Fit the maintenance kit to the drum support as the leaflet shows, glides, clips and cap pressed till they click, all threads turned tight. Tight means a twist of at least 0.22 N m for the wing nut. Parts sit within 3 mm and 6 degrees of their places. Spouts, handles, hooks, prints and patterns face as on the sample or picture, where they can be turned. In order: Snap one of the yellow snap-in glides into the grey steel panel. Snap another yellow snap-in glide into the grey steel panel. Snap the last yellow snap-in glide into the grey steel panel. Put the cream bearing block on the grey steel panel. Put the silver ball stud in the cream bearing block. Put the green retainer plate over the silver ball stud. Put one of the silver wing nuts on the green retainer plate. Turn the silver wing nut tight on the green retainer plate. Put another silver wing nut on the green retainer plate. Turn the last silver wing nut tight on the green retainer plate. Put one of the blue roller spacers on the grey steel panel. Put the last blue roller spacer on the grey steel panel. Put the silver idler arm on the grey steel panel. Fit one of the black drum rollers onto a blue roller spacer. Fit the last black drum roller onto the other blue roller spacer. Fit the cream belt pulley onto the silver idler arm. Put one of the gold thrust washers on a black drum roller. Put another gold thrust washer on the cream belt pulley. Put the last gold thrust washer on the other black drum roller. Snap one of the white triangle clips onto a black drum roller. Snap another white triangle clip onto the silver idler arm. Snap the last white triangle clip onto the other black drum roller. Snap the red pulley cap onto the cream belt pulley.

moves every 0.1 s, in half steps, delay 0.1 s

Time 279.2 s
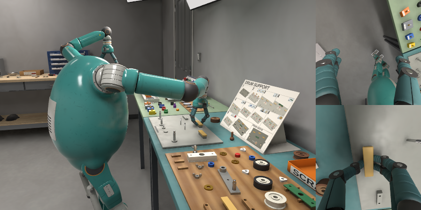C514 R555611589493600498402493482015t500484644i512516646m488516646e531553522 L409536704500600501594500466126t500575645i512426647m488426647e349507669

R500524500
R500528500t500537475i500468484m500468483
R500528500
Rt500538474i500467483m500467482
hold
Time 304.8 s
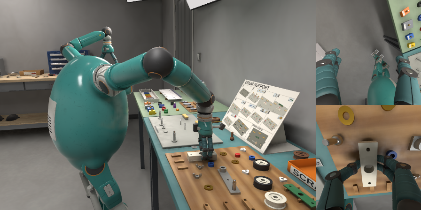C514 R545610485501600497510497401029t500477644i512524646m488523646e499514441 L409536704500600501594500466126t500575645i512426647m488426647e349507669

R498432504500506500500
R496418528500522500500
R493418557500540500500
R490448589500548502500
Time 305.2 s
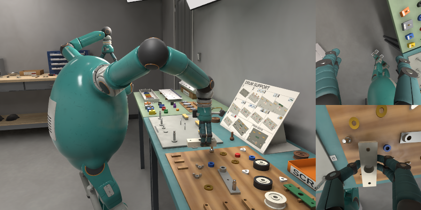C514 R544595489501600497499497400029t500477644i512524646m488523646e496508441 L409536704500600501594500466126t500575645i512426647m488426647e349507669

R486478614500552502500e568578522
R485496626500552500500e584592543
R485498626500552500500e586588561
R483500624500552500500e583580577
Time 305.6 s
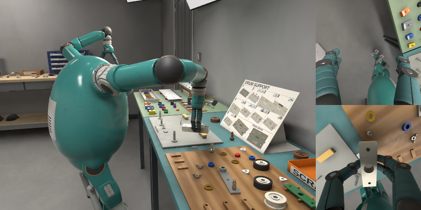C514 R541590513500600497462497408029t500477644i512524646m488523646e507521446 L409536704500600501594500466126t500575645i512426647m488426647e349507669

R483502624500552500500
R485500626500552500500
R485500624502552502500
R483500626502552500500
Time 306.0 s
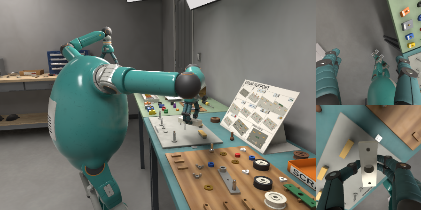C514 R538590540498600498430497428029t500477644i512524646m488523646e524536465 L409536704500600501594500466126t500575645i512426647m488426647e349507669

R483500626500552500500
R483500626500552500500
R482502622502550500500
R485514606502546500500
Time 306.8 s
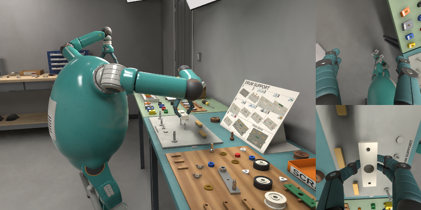C514 R532597582497600500402497482029t500477644i512523646m488523646e534548508 L409536704500600501594500466126t500575645i512426647m488426647e349507669

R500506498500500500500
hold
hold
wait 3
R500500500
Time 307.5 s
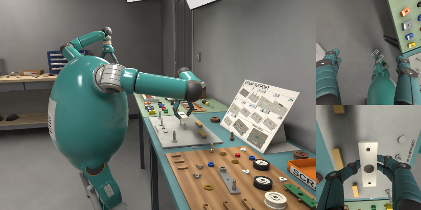C514 R532599582497600500402497482029t500477644i512524646m488523646e534550508 L409536704500600501594500466126t500575645i512426647m488426647e349507669

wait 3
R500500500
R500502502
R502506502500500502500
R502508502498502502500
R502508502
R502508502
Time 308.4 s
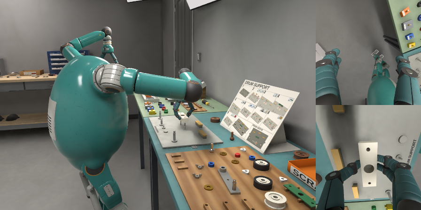C514 R533600582496600499402496483029t500477644i512524646m488523646e534550509 L409536704500600501594500466126t500575645i512426647m488426647e349507669

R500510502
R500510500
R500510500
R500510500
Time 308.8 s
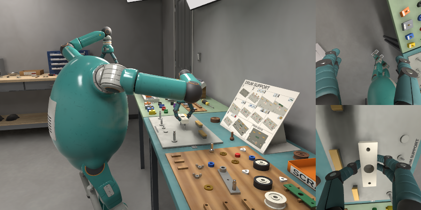C514 R533602583496600499402496483029t500477644i512523646m488523646e533551509 L409536704500600501594500466126t500575645i512426647m488426647e349507669

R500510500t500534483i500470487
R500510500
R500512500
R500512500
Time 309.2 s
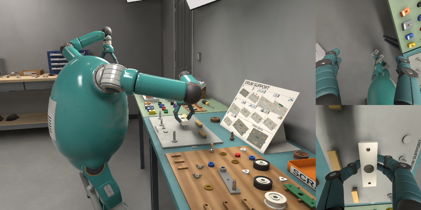C514 R533604583497600499402496483029t500477644i512523646m488523646e533552509 L409536704500600501594500466126t500575645i512426647m488426647e349507669

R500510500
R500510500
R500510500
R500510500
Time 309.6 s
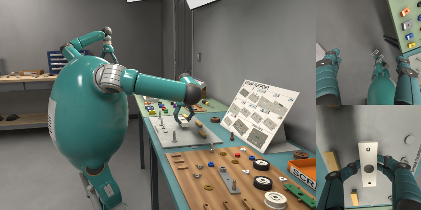C514 R533607583496600499402496483029t500477644i512523646m488523646e533554509 L409536704500600501594500466126t500575645i512426647m488426647e349507669

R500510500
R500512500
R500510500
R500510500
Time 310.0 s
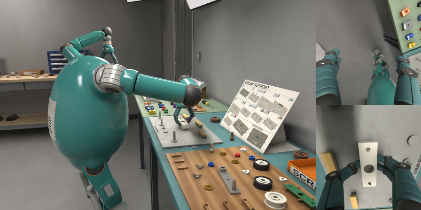C514 R533609583497600499402496483029t500477644i512523646m488523646e532555509 L409536704500600501594500466126t500575645i512426647m488426647e349507669

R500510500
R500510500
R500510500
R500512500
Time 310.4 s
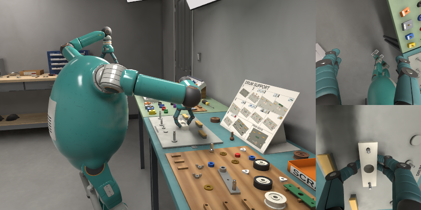C514 R533611583496600499402496483029t500477644i512523646m488523646e532556509 L409536704500600501594500466126t500575645i512426647m488426647e349507669

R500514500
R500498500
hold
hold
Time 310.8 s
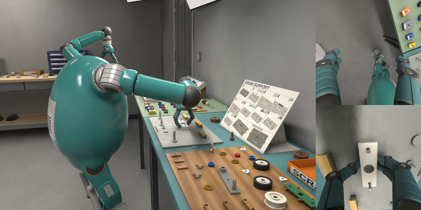C514 R533612583496600499402496483029t500477644i512523646m488523646e532556509 L409536704500600501594500466126t500575645i512426647m488426647e349507669

hold
hold
hold
R500498500t500526489i500477491m500476491
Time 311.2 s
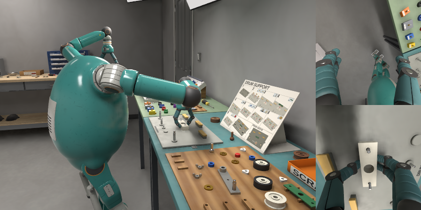C514 R533612583496600499402496483029t500477644i512523646m488523646e532556509 L409536704500600501594500466126t500575645i512426647m488426647e349507669

Rt500509497i500492498m500492498 L500500500
Rt500499500i500501500m500501500
R500498500t500498500i500502500m500502500
Rt500498500i500503500m500503500
Rt500497500i500504500m500504500
Rt500494500i500505500m500506500
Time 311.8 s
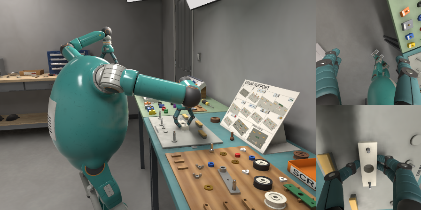C514 R533611583497600499402496483035t500474645i512526646m488526647e532556509 L409536704500600501594500466126t500575645i512426647m488426647e349507669

Rt500494501
Rt500496501
hold
Ri500501500
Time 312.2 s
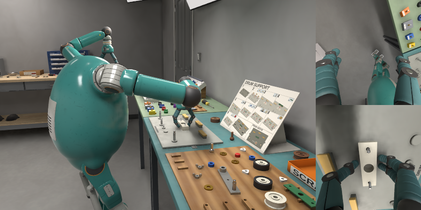C514 R533611583497600499402496483047t500468645i512531646m488531647e532556509 L409536704500600501594500466126t500575645i512426647m488426647e349507669

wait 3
R500494500
R500470500
R500440496
R502418476
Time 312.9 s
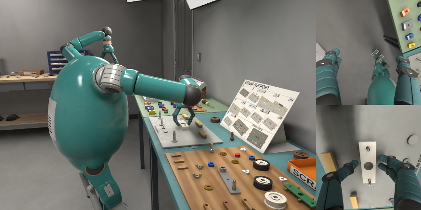C514 R533607583497600499402496483047t500468645i512531646m488531647e533555509 L409536704500600501594500466126t500575645i512426647m488426647e349507669

R502414448t500504500i500496500m500496500
R505440413t500512500i500489500m500488500
R505476389500500500500i500489500m500488500
R505496377t500505499i500496500m500496499
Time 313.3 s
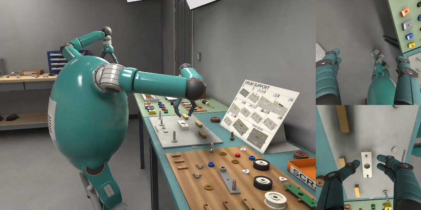C514 R533592569497600499401497483035t500474646i512526646m488526647e534546499 L409536704500600501594500466126t500575645i512426647m488426647e349507669

R505500373500500498500t500519493i500485496m500485495
R505500375t500503499i500498499m500497499
R505500375t500515495i500488497m500488497
R505500377500500500500t500493503i500503502m500504502
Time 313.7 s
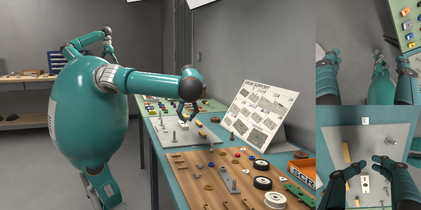C514 R534592542498600500401498483013t500486642i512516645m488515644e528541471 L409536704500600501594500466126t500575645i512426647m488426647e349507669

R505502375i500503502m500504502
R505500375500500498500
R506500379
R507508389
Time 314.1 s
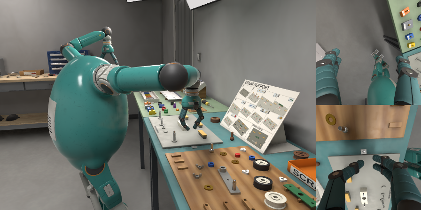C514 R535592515499600500401499483020t500481645i512518646m488518646e511527448 L409536704500600501594500466126t500575645i512426647m488426647e349507669

R506516407
R505526439
R502530474500500498500
R501522492
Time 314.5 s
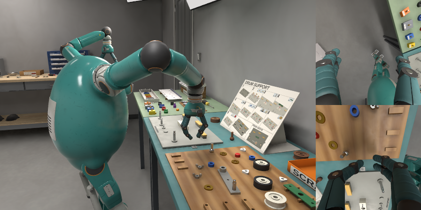C514 R536596498499600500402499483021t500480645i512518646m488519646e497510441 L409536704500600501594500466126t500575645i512426647m488426647e349507669

hold
hold
hold
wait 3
R523500508
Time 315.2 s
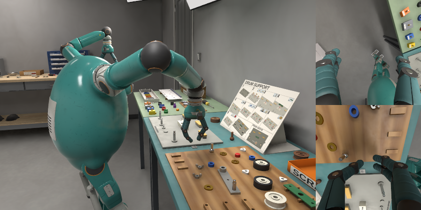C514 R536598498500600500402500483021t500480645i512518646m488519646e497510441 L409536704500600501594500466126t500575645i512426647m488426647e349507669

R550502516
R572502520
R578502521
R564502519498500500500
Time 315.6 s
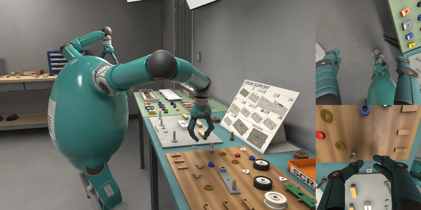C514 R545598501500600500402500483022t500480645i512519646m488519646e503519443 L409536704500600501594500466126t500575645i512426647m488426647e349507669

R545500514
R525500508
hold
hold
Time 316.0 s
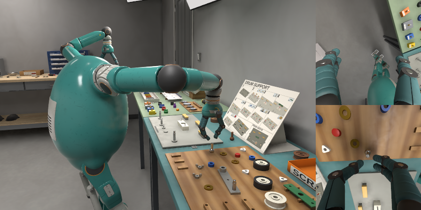C514 R556599504499600499401499483022t500480645i512519646m488519646e510528446 L409536704500600501594500466126t500575645i512426647m488426647e349507669

hold
hold
hold
hold
R500522498
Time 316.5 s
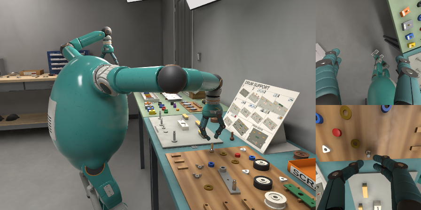C514 R556599504500600499401500483022t500480645i512519646m488519646e510528446 L409536704500600501594500466126t500575645i512426647m488426647e349507669

R498542496e502506502
R498540498e504508504
R500524500
R498516500
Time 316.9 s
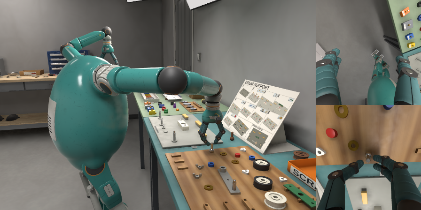C514 R556605503500600499401500483022t500480645i512519646m488519646e510529447 L409536704500600501594500466126t500575645i512426647m488426647e349507669

hold
hold
Rt500503500i500496500m500496500
Rt500504500
Ri500495500m500495500
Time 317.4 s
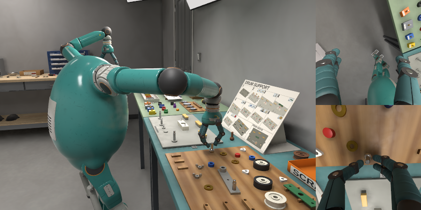C514 R555607503500600499401500483019t500481645i512517646m488518646e510530447 L409536704500600501594500466126t500575645i512426647m488426647e349507669

Rt500504500i500495500m500495500
Rt500504500i500495500m500495500
Ri500495500m500495500
Rt500504500i500495500m500495500
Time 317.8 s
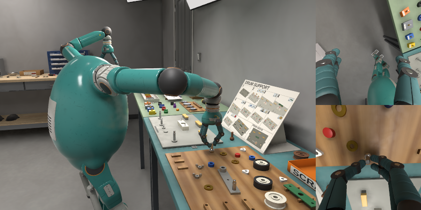C514 R555607503500600499401500483009t500486645i512512647m488512646e510530447 L409536704500600501594500466126t500575645i512426647m488426647e349507669

Rt500504500i500495500m500495500
Rt500499500i500500499m500495500
Rt500501500i500498499m500499500
Rt500504498i500496498m500499499
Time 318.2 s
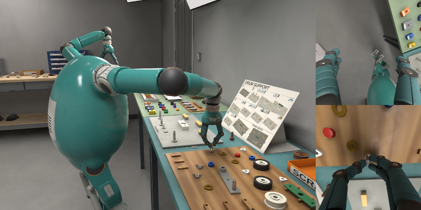C514 R555607503500600499401500483005t500487646i512510647m488507647e510530447 L409536704500600501594500466126t500575645i512426647m488426647e349507669

Rt500508497i500493498m500497498
Rt500509496i500492497m500495497
Rm500496498
Ri500491497
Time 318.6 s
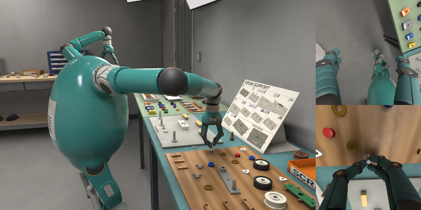C514 R555607503500600499401500483000t500490644i512510647m488504644e510530447 L409536704500600501594500466126t500575645i512426647m488426647e349507669

Rt500506498
hold
R500498500
R502486500
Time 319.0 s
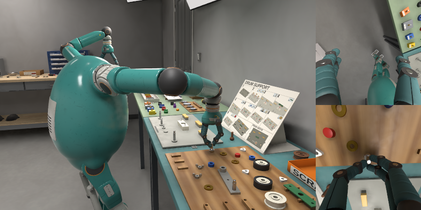C514 R555607503500600499401500483000t500490645i512510647m488502644e510530447 L409536704500600501594500466126t500575645i512426647m488426647e349507669

R502470500
R500448502
R497428506
R491416535i500490496
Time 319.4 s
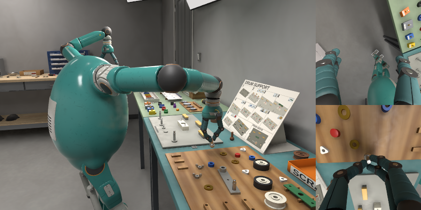C514 R555599503500600499401500483000t500490645i512510647m488502644e510528446 L409536704500600501594500466126t500575645i512426647m488426647e349507669

R480422566
R470452599
R466482617
R465498625
